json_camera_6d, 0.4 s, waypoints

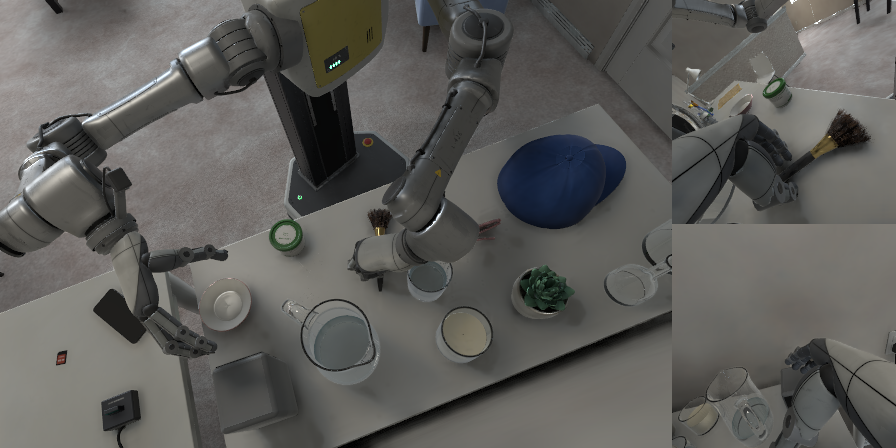R -171 106 559, 82 27 50, -5 91 -41, 104, tips 8 -16 129, 25 118 132, 6 119 132, -11 119 128. L 87 84 791, 15 42 90, 99 -2 -15, 31, tips 15 -27 134, 25 -74 135, 7 -75 135, -11 -43 71. Camera 773, -13 -42 -90
{"right": {"position": [-0.171, 0.106, 0.559], "rotation": [0.564, -0.317, -0.763, -0.049, 0.909, -0.413], "gripper": 0.104, "thumb": [0.008, -0.016, 0.129], "index": [0.025, 0.118, 0.132], "middle": [0.006, 0.119, 0.132], "ring": [-0.011, 0.119, 0.128]}, "left": {"position": [0.087, 0.084, 0.791], "rotation": [0.044, -0.907, 0.418, 0.988, -0.023, -0.154], "gripper": 0.031, "thumb": [0.015, -0.027, 0.134], "index": [0.025, -0.074, 0.135], "middle": [0.007, -0.075, 0.135], "ring": [-0.011, -0.043, 0.071]}}

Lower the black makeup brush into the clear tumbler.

{"right": {"position": [-0.171, 0.106, 0.560], "rotation": [0.564, -0.317, -0.763, -0.049, 0.909, -0.413], "gripper": 0.104, "thumb": [0.008, -0.017, 0.129], "index": [0.024, 0.119, 0.132], "middle": [0.006, 0.118, 0.132], "ring": [-0.011, 0.119, 0.128]}, "left": {"position": [0.087, 0.084, 0.791], "rotation": [0.044, -0.907, 0.418, 0.988, -0.024, -0.154], "gripper": 0.024, "thumb": [0.016, -0.031, 0.134], "index": [0.025, -0.069, 0.135], "middle": [0.007, -0.070, 0.135], "ring": [-0.011, -0.043, 0.072]}}
